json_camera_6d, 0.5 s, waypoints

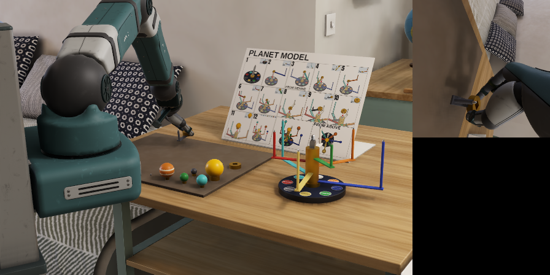R -60 -22 1844, 58 63 52, -50 -24 83, 15, tips 16 25 125, 16 65 126, 7 44 65. Base. Camera 1372, -3 -96 -29
{"arm": {"position": [-0.060, -0.022, 1.844], "rotation": [-0.648, 0.741, -0.176, -0.499, -0.238, 0.833], "gripper": 0.015, "thumb": [0.016, 0.025, 0.125], "index": [0.016, 0.065, 0.126], "middle": [0.007, 0.044, 0.065]}, "base": [0.000, 0.000, 0.000]}

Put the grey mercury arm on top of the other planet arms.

{"arm": {"position": [0.009, -0.035, 1.748], "rotation": [-0.689, 0.718, -0.101, -0.391, -0.251, 0.885], "gripper": 0.000, "thumb": [0.017, 0.042, 0.120], "index": [0.018, 0.047, 0.121], "middle": [0.007, 0.045, 0.063]}, "base": [0.000, 0.000, 0.001]}
